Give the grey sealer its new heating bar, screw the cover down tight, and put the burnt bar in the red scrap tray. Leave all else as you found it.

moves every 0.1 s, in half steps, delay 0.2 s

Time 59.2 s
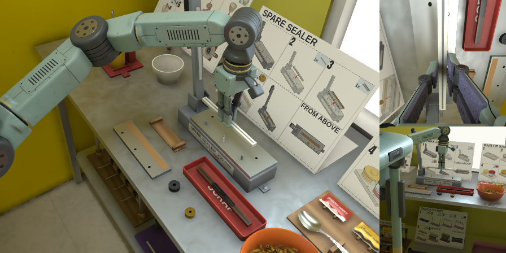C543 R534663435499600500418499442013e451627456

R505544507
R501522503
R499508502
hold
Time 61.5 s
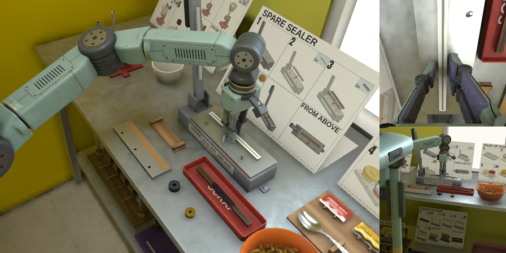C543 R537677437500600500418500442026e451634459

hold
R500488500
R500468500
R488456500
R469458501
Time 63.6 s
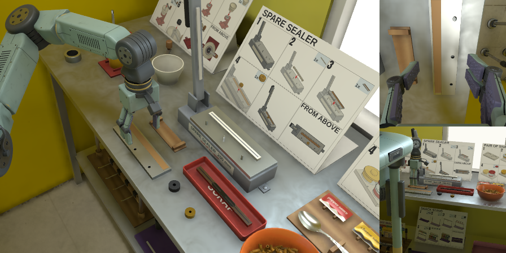C543 R475680437500600500418501442077e399636484

hold
R500500500
hold
R500506500
R501518498
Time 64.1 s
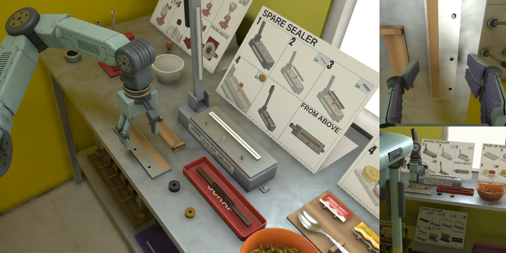C543 R475683437500600500418500442077e399637484

R501528498
R501532498
R500528500
R500522500
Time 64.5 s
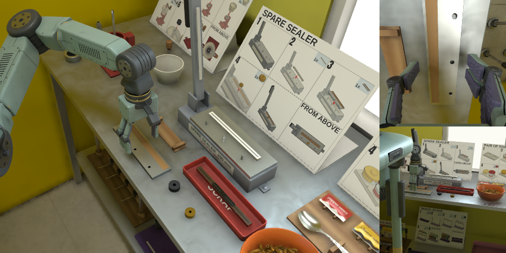C543 R475688437500600500418500442077e399639485

R500516500
R500510500
R500506500
R500502500
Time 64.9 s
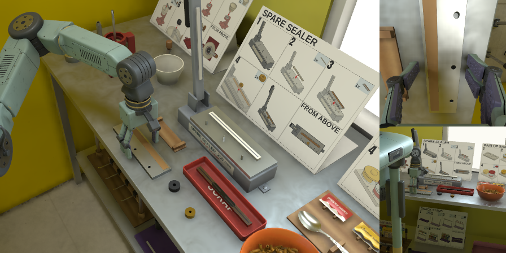C543 R475692437500600500418500442077e399640485

hold
R500498500498500499476
R500500500
hold
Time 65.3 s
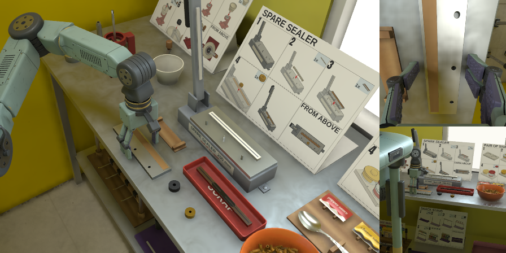C543 R475692437500600500418500442077e399641485

hold
hold
hold
hold
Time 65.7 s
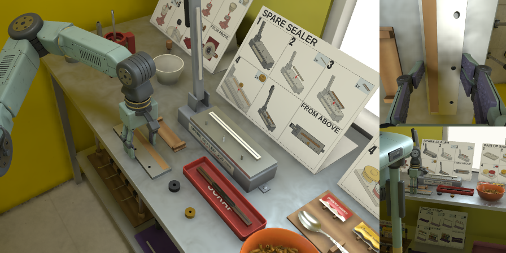C543 R475692437500600500418500442059e399641485

R500500500500500500494
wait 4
R500488500
R500474500
R502456501
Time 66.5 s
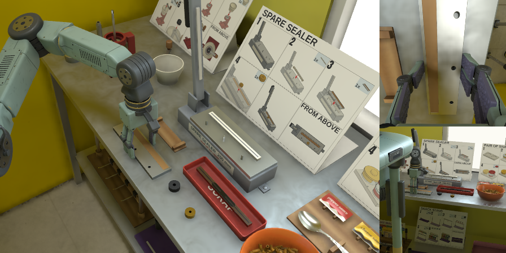C543 R475692437500600499418500442059e399641485

R504440500
R518420497
R534408492
R563416487
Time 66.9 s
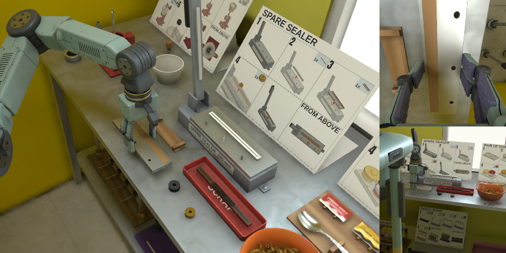C543 R475682437500600499418500442059e400635484

R583436483
R599464481502500501500
R609482479
R610496480
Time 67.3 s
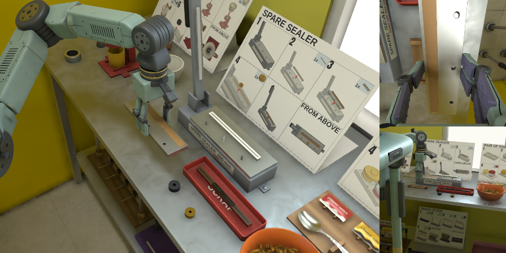C543 R490666434500600499418499442059e417627477

R612500481
R613502484
R612502490
R600508511
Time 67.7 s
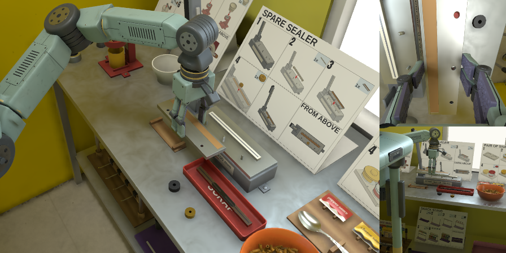C543 R513664430499600499418499442059e437626467

R580514530
R548526530
R522532517
R507524508
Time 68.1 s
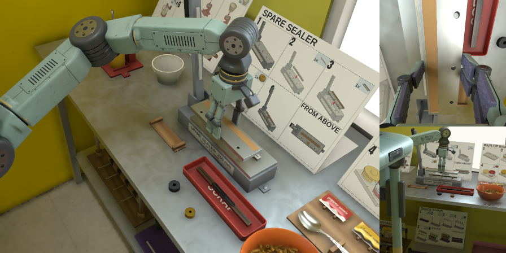C543 R532666433499600499418499442059e449629459

hold
hold
hold
hold
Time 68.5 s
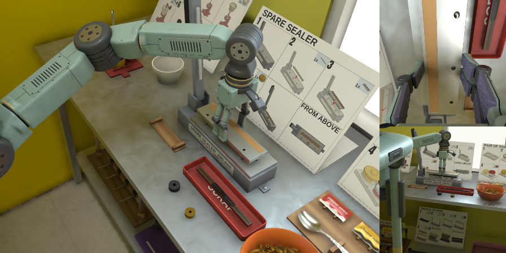C543 R533670435500600500418500442059e449630459

R498502499
R498504499
R500508500
R500510500
R500510500
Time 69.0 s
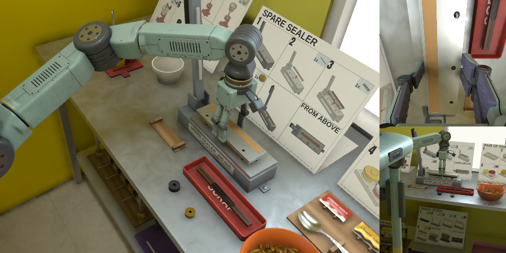C543 R533671435500600500418500442059e449631460

R500508500
R500508500
R500510500
R500510500
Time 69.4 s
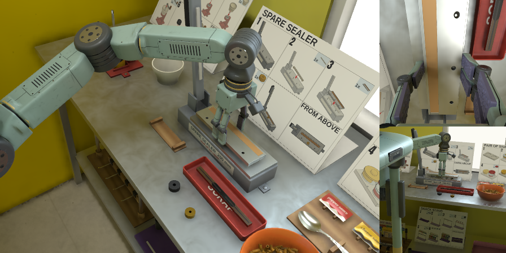C543 R533674435500600500418500442059e449632460

R498508499
R498508499
R500508500
hold
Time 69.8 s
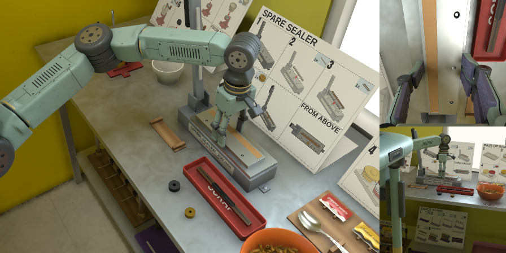C543 R533676435500600500418500442059e449633461

R500502500
hold
hold
R500498500
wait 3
R500500500500500500512
hold
hold
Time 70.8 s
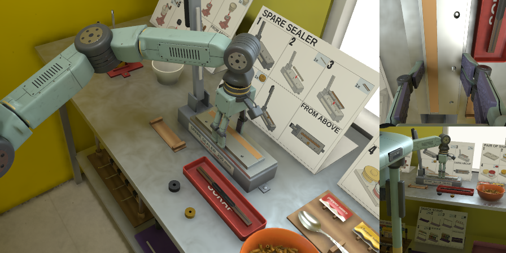C543 R533676435500600500418500442059e449633461

hold
R500494500
R500476500
R495460493500494500500
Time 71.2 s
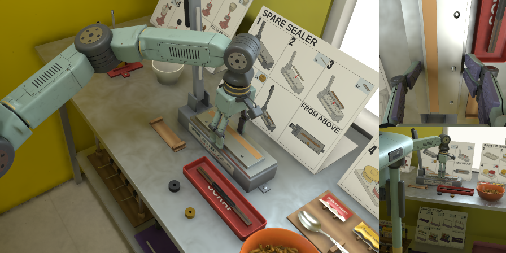C543 R533676435500600500418500442071e449633461

R487456474500474500500
R475464451500454500471
R462478425500436500500
R452488410499428502500
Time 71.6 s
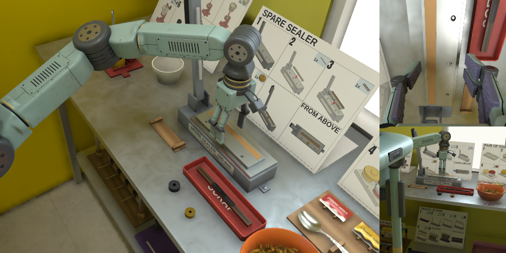C543 R532669431500600500426500433071e448628459

R449494404499424502500
R449498404499422502500e502490492
R449502404499422502500e509500492
R452510406499424502500e516508488
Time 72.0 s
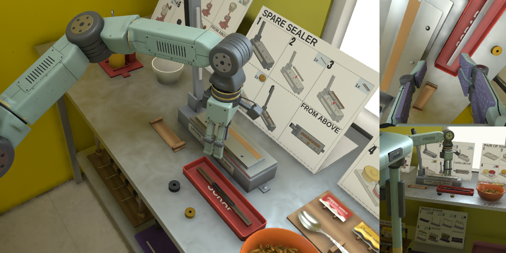C543 R522666412500600500470500405045e446622458

R453522409499422502500e517508487
R457540418497424501500e521520491
R469556438497432501500e519522495
R479564460499442502500e520536502
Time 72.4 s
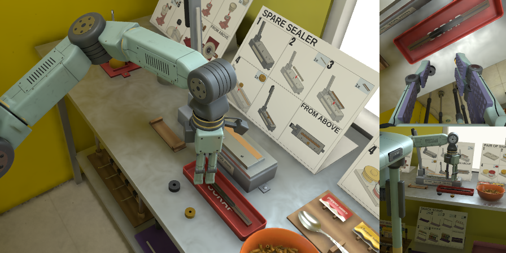C543 R512670392500600500526500403042e450624455

R490554481499458502500e518542505
R499534495500474500500e510528506
R500516500
R500504500500496500500
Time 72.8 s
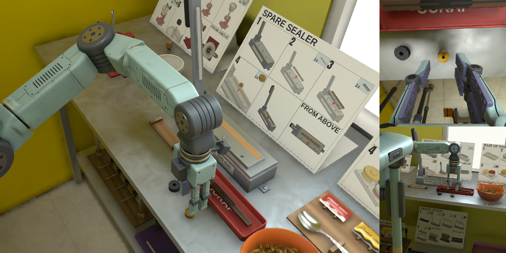C543 R509681385500600500559500419042e453631455

hold
hold
R500510500
R500524500
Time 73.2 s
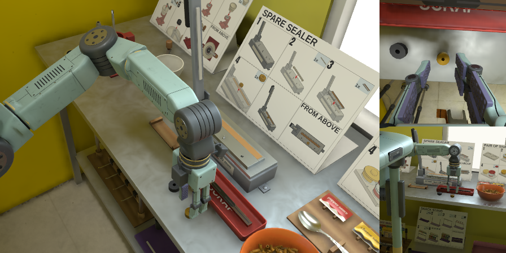C543 R509682385500600500562500422042e453631456

R502532501
R502530501
R500526500
R498520499
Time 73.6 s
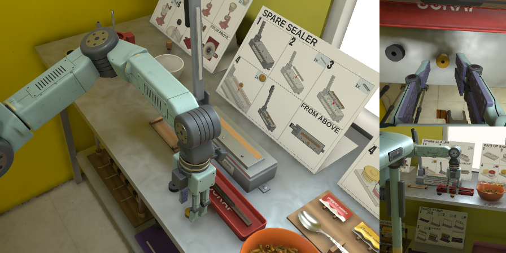C543 R509687385500600500562500422042e454633456

R500512500
R502506501
hold
R500502500
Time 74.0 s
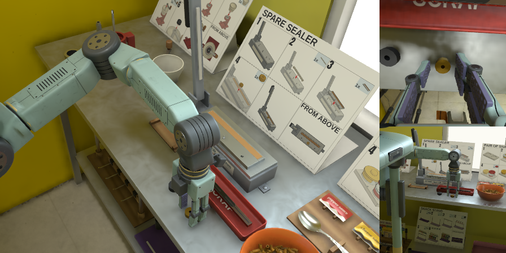C543 R509691385500600500562500421042e454635457

R500500500500500500478
hold
R500500500
hold
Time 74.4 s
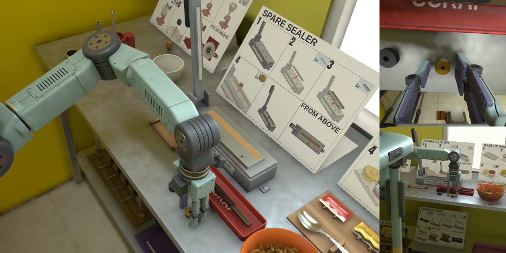C543 R509691385500600500562500421039e454635457

hold
hold
hold
R500500500500500500495
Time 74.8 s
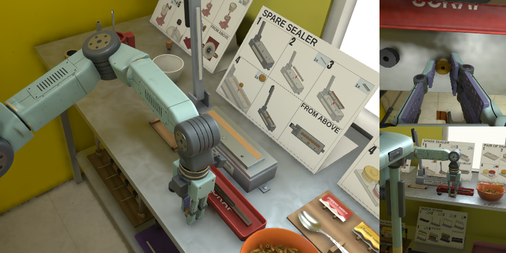C543 R509691385500600500562500421024e454635457

hold
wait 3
R500488500
R499474502500498500500
R499456502500482500500
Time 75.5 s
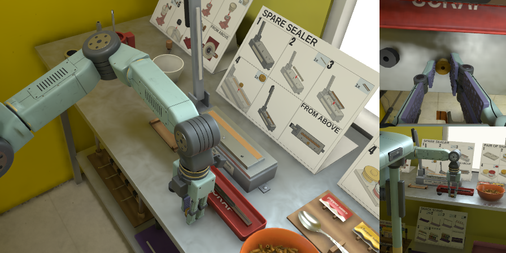C543 R509691385500600500562500421024e454635457

R502440504500464500500
R509420517500446500500
R515410534500432500500e483466497
R526418556500426500500e484486507
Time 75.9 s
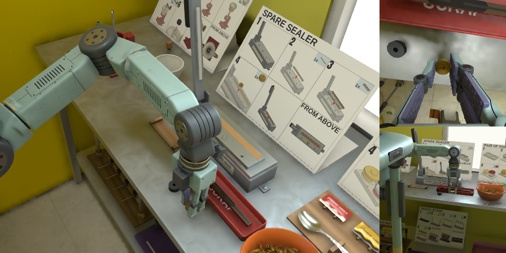C543 R509681386500600500575500434024e451627455

R537440576499424502500e481486510
R545464595499422502500e477482512
R547482603500422500500e476486514
R548498606503424499500
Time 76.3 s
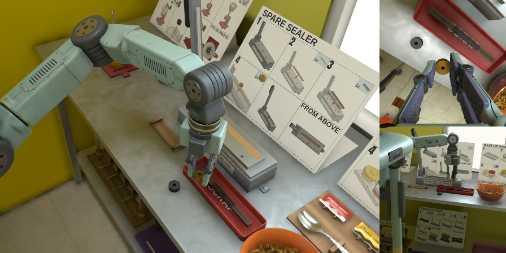C543 R515665399500600499598500482024e447623457

R548504601503426499500
R547510596503428499500
R541518586501436498500
R530524561501450498500
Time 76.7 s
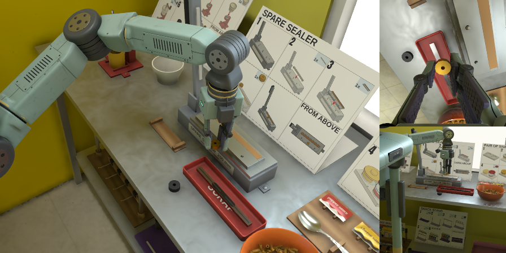C543 R525664421499600499593501537024e445622458

R517528535500466500500
R506518513500484500500
R501508503500494500500
hold
